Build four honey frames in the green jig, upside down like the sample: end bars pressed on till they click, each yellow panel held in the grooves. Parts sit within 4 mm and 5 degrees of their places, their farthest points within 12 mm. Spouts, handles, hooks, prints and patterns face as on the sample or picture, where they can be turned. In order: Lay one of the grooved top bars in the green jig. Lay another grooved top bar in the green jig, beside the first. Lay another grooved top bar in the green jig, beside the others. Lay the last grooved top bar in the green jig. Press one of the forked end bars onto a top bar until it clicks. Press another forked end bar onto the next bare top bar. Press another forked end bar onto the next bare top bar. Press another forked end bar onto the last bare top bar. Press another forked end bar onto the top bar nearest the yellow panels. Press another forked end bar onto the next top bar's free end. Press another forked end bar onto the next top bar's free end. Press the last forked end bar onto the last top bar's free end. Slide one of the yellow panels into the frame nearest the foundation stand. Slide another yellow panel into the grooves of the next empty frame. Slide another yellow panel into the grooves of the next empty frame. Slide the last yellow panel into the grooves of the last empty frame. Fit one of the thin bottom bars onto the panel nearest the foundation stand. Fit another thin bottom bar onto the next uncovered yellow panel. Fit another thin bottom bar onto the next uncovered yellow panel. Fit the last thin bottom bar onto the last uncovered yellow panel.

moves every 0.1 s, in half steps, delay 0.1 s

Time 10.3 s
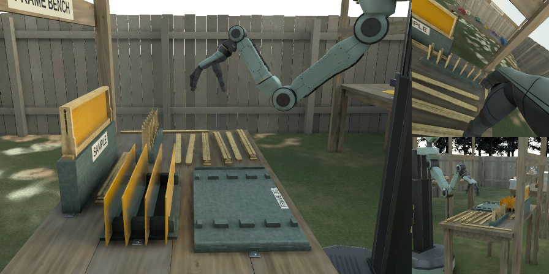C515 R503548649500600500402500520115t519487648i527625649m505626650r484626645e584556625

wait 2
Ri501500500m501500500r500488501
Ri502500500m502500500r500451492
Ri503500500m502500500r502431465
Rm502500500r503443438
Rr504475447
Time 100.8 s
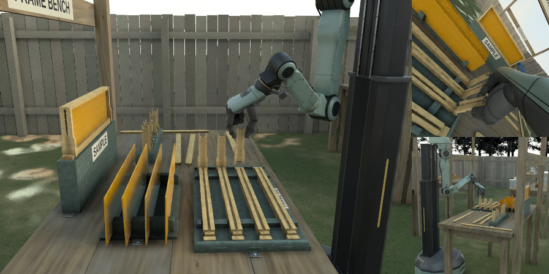C515 R529574545499597524400500496012t521533648i522574650m509554576r486552567e613559589

hold
R500506500
R500512500501502498500
R499516502502502496500
R497518501
R500518500
R501516498
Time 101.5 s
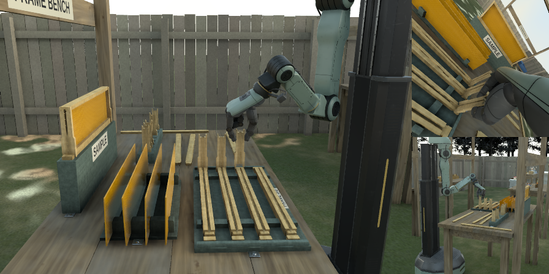C515 R528577545501597525400502497012t521533648i522574650m509554576r486552567e613559589

hold
R500502500
hold
hold
R500504500t503522493i503478492r500500501
R500510500t505537486i506465484m500500501r500499501
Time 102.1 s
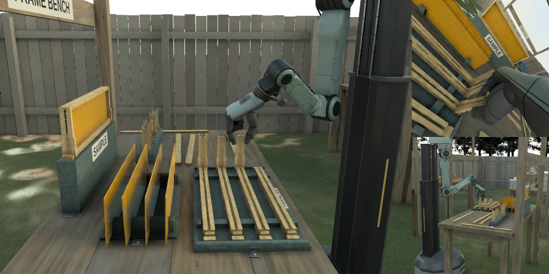C515 R529579545501597525400502497012t521533648i522574650m509554576r486552567e614559590

R500516500t507546479i509456476
R500518500t506546479i509456475m500501500
R502522501t507546479i510454475r500501499
R501524503m500500499
R499524502t505546479
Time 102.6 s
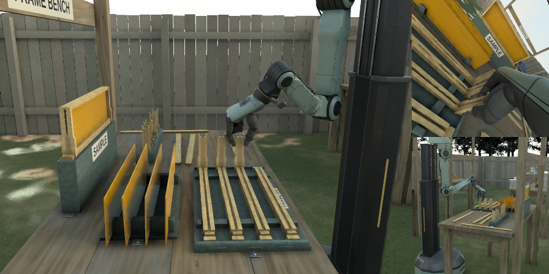C515 R529581545500597525400501497011t520534648i521574650m509554576r486551568e615559591

hold
hold
hold
R501508503t502525492i504475490
R501502503t501500500i500499500
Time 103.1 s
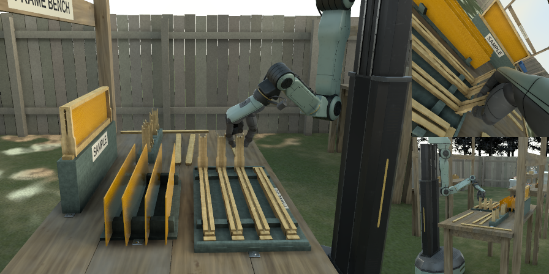C515 R529582545500597524400501497011t520534648i521574650m509554576r486552567e615559591

R499500502t500499500i500501500
hold
R502502501i500501500
Rt500500499
R500498500t500498500i500502500
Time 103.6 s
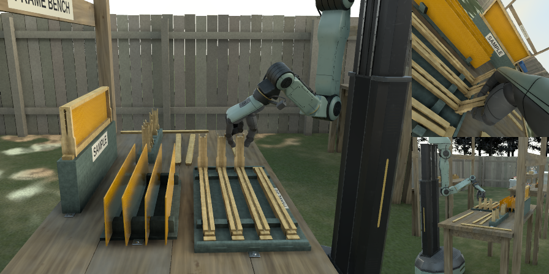C515 R529582545501597525400501497015t520531648i521576650m509554576r486552567e615559591

R500490500t499495500i499507500m500499503r500498503
R500476500t499492500i498511499m500500505r500497507
R500454500t500492501i499511500m499500507r500497508
R499438502t500495500m499500507r500499507
R494446508m500500507r500500505
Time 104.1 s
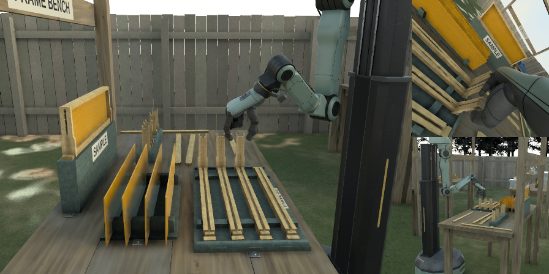C515 R529572545500597525400501497030t519522649i519589650m508553583r487548576e612559588

R485462519m500499505
R470480541m500499504r500500502
R456496563t500500501m500500502
R447502577
R442502583t500501500
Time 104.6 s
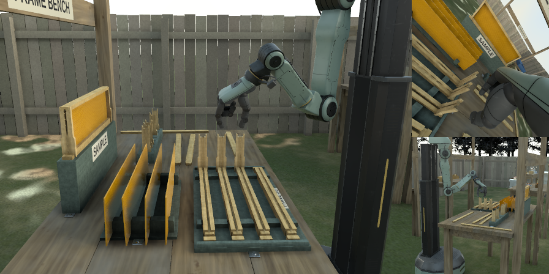C515 R521567556501597525400502497031t519521649i520590650m508552589r487549579e609559587

R438502586
R438502586501500503500
R438502586
R438502586
R438502586
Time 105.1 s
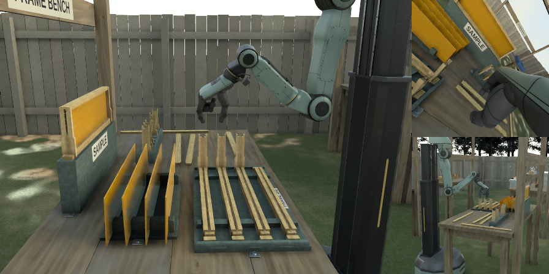C515 R502568582501597524400502497030t519522648i520590650m508553589r487549579e602558588

R438502588501500503500
R438502588
R438502586
R438502586
R438502586
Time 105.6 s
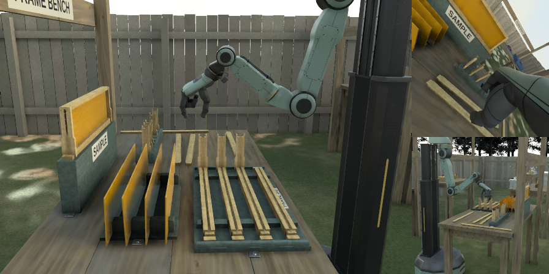C515 R487568604501597524400501497030t519522648i520590650m508553589r487549579e592556592

R437502585
R437502585
R438502586
R438502586
R437502585
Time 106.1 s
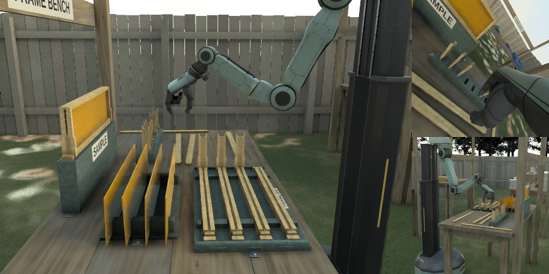C515 R470569629501597524400502497030t519522648i520590650m508553589r487549579e576551600

R437502585501500503500
R437502584
R438502586
R437502585501498503500
R437502584
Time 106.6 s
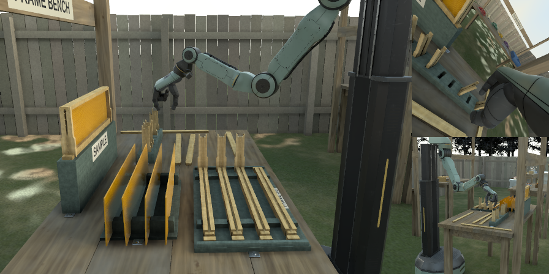C515 R453570653500597524400501497030t519522648i520590650m508553589r487549579e560540613

R443500577
R450500565
R463500547
R479500528
R489500510501500503500
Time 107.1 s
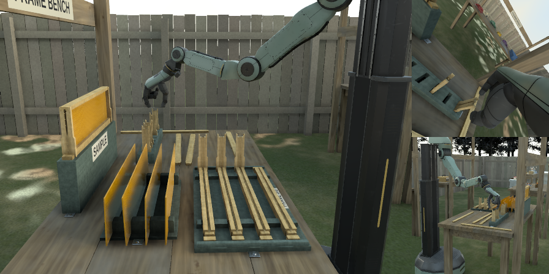C515 R440570672500597524400501496030t519522648i520590650m508553589r487549579e547525625

hold
hold
hold
hold
hold
R500508500t500503500i500496500
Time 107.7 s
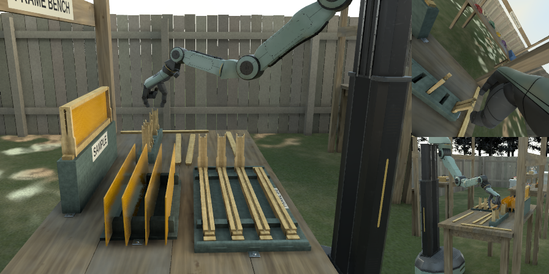C515 R439570672499597525400500496030t519522648i520590650m508553589r487549579e546524626

R498518499t500504500i500494500
R499530497t500504500
R499536497t500504500i500494500
R498538499t500503500i501494500
R498534499t500503500i501494500
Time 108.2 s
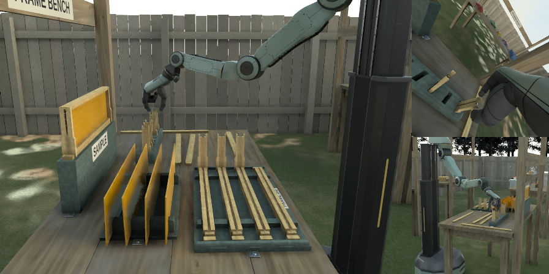C515 R439576672499597525400500496023t520527648i520584650m508553589r487549579e546524625

R500524500t500504500i501494500
R502514501t500504500i500494500
R500506500t499504500i500494500
R501502498t499500500i500498500
Rt500506499i501493498m500500499r500500499
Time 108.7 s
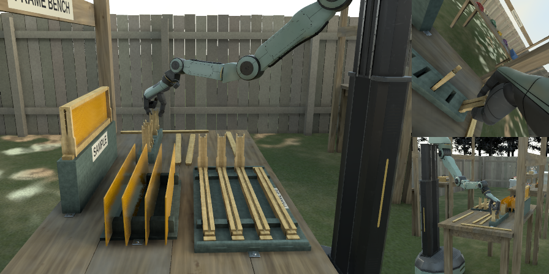C515 R439582672499597525400500496014t519531649i521576651m508553589r487549579e546524625

Rt501513497i502487496m500500496r500500496
Rt502518495i503483494
Rm500500496r500500496
Rt502519495i503482494m500500496r500500497
Rm500500496r500500497
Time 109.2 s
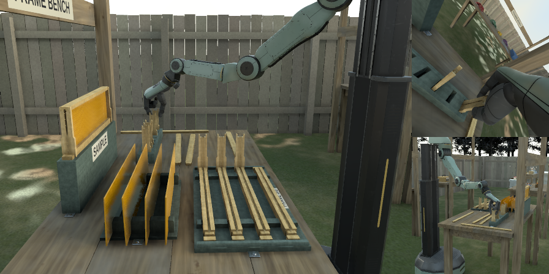C515 R439582672499597525400500496012t519533648i521574650m508553585r487549575e547524625

R500498500m500500496r500501497
R500488500
R500474500m500500496r500501497
R500456500
R503444497m500500497r500501497
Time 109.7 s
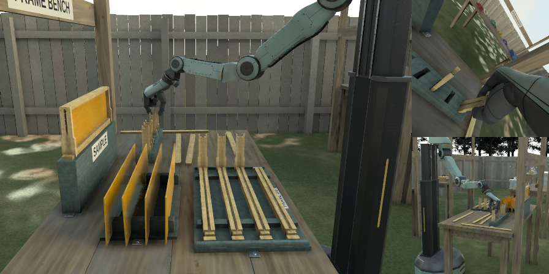C515 R439579672499597525400500496012t519532648i521574650m508553579r487550571e547524625

R513454486
R525476470
R541490449
R555496433
R565500424
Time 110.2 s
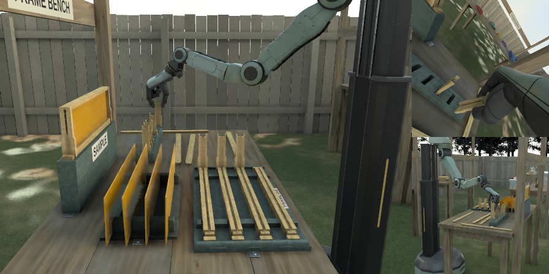C515 R444570665499597525400499496012t519532648i521574650m508553576r487551568e551531621

R567502421
R567502421
R568502419
R568500419
R568500419
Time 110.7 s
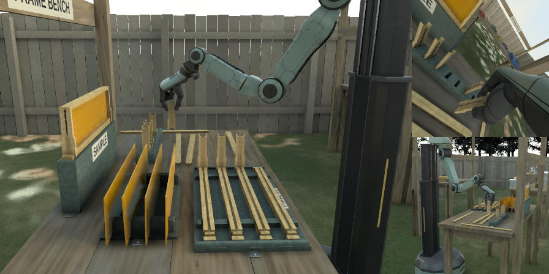C515 R465569642498597525400499496012t519532648i521574650m508553576r487551568e572548606

R568502419
R568502419
R566500418
R565500420
R567502421
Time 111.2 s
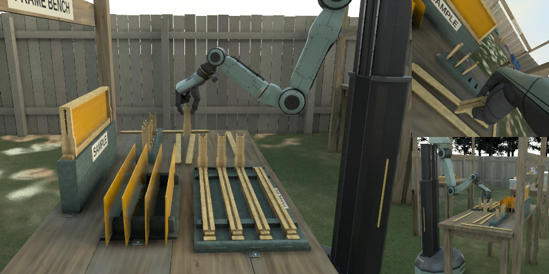C515 R481569621498597525400499496012t519532648i521574650m508553576r487551568e586554597

R568502419t504519495m500501499r500501500
R568500419
R568500419
R568502419
R566502418
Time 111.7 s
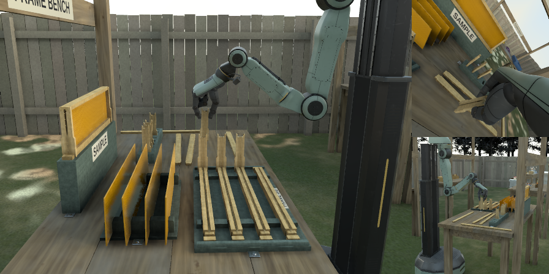C515 R500569599498597525400499496013t521532648i521574650m508554576r487552568e604558591

R566500418
R567500421
R567502421
R564502422
R562502423t501519495
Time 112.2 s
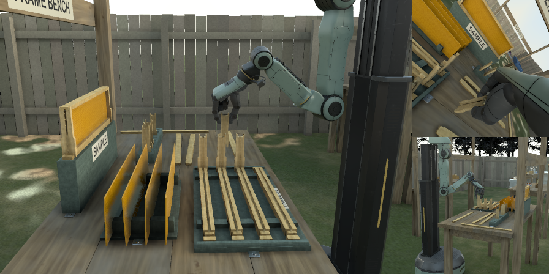C515 R519569577498597525400499497013t521532648i521574650m508554576r487552568e618559592

R560500426
R560500426
R559502428
R556506431
R552512436
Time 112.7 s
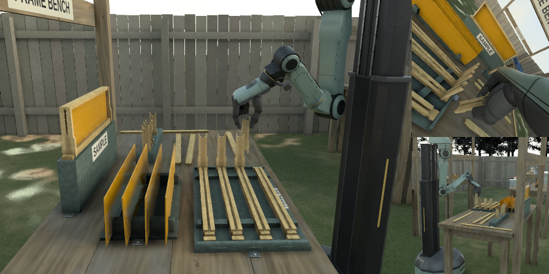C515 R536569556498597525400499497013t520533648i521574650m508554576r487552568e621558596

R539520449
R521524472
R508520488
R502510496
hold
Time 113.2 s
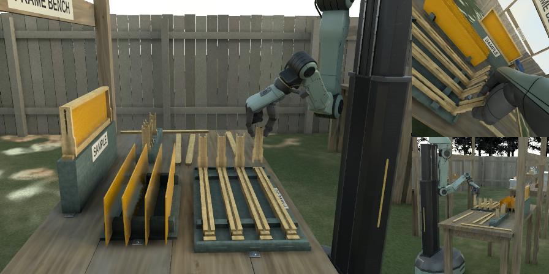C515 R545573546499597525400499497013t520533648i521574650m508554576r487552568e620558598

hold
hold
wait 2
R500506500500502500500
R500512500501504498500
R500518500
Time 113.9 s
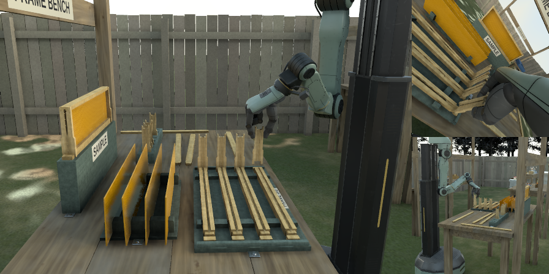C515 R545575546499597525400500497013t520533648i521574650m508554576r487552568e620558598

R498520499
R500518500
R501514498
R501510498
hold
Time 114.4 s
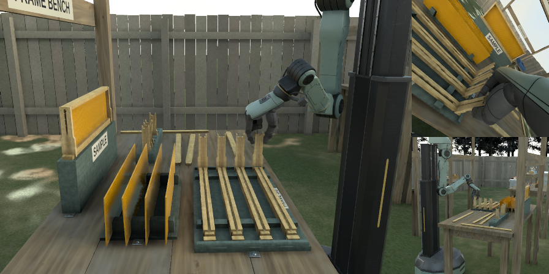C515 R545579545500597525400501498013t520533648i521574650m508554576r487552568e621558599

hold
hold
R500504500t504530490i505471488m500500501r500500501
R500510500t507545480i509458477
R500514500t507547478i508455475
R500518500i507454474r500500499
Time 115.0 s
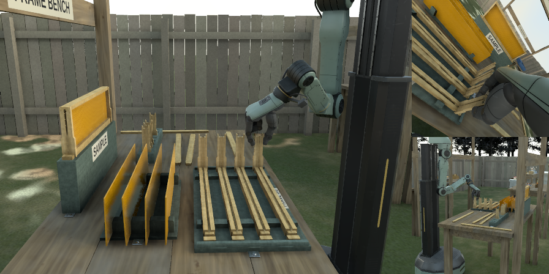C515 R545580545500597525400501498011t520534648i524574650m508554576r486552568e621558599

R502522501
R502524501m500500499
R499522502t507546479
hold
hold
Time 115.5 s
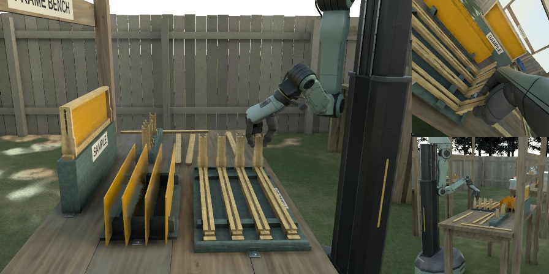C515 R545582545499597525400500498011t518535648i521574650m508554576r487552568e622558600

hold
R499508502t503525492i504474490
R499502502t500499500i500499500
R499500502501500498500i500501500
hold
Rt500501500i500501500
hold
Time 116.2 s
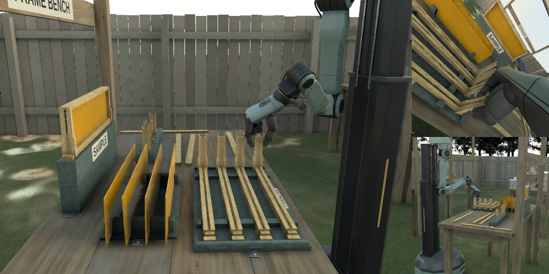C515 R545582545500597525400501498015t518532648i521576650m508554575r487552567e622558600

Rt500499499i500502499
R498492499t500496499i499506499m500500502r500499503
R500480500t501492500i498511500m500500505r500498507
R500458500t501491501i499511501m500499507r500497508
R500440500t501494501m499500507r500498507
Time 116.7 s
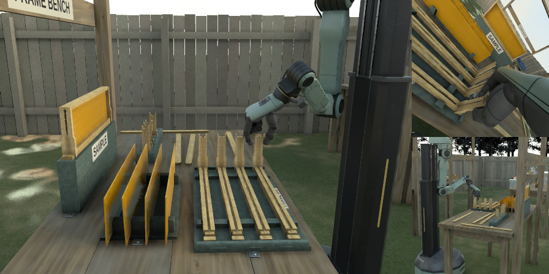C515 R545579545500597525400501498025t518526648i520585650m508554579r487550573e620558598

R497444505i500503500m499500507r500499505
R492460514t501500500m500499506
R482484534500502500500m500500503r500500502
R471502553500504500500m500500502
R464512569m500500502
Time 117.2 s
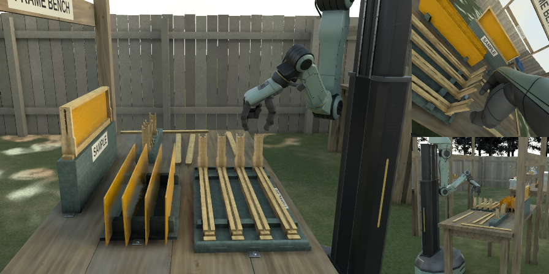C515 R543568549500597525400501499031t519522649i519590650m508553588r487548579e619559595

R460514578500502500500
R458516582502504501500
R458516582
R459516580501502503500
R458516582501504503500
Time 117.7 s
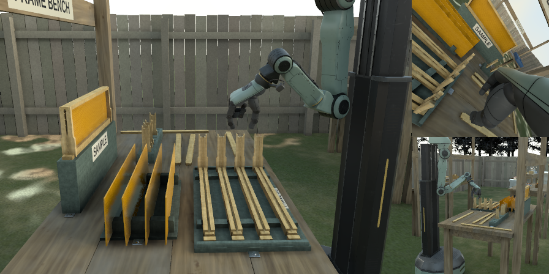C515 R532572570502597525400502502030t520522648i519590650m508553590r487548580e625558597

R457516584
R455516583501504503500
R455518585
R454518587501504503500
R455516587
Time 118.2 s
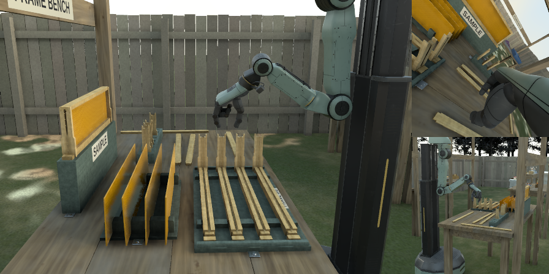C515 R519577596502597524400501505030t520522648i519590650m508553590r487548580e623558591

R459514580502502501500
R465514567502502501500
R475510546
R486506526502502501500
hold
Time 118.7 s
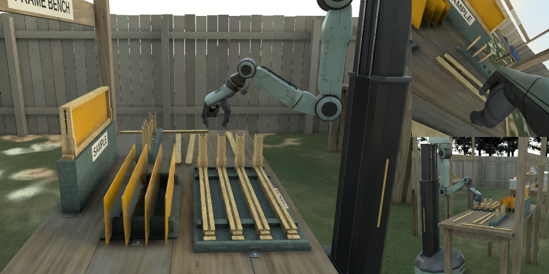C515 R510580613503597524400501507030t520522648i519590650m508553590r487548580e616559591

R499500502
hold
hold
B501500501
B507500510
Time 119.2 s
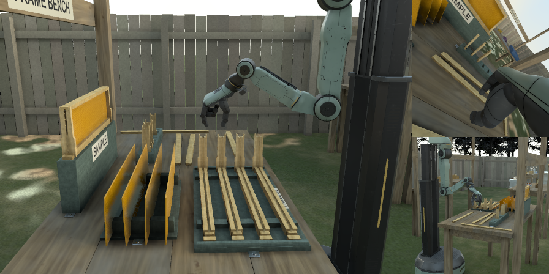C515 R509580615503597525400501508030t520522648i519590650m508553590r487548580e616559591

B516500525
R495502497 B525501540
B530501549
R495502496 B531502549
B527501543
